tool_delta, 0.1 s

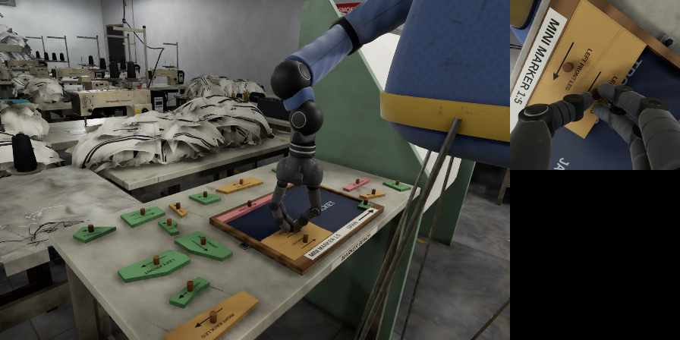R 116 385 710, -3 100 -1, -97 -2 24, 2, tips 0 -13 177, 15 13 179, -15 9 177. Base. Camera 427, 2 33 94, 100 -5 0

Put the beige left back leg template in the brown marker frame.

R500500500500500500504t500497500i500503500m500502500
